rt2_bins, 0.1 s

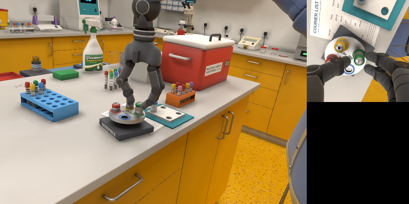R 606 0 104, -1 0 -100, -100 -4 1, 28, tips 0 -26 176, 15 24 178, -15 24 178. Base. Camera 298 658 380, 34 -87 -36, -91 -40 10

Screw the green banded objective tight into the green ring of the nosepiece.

0 128 128 128 128 128 165 208 128 128 128 128 128 128 128 128 128 128 128 128
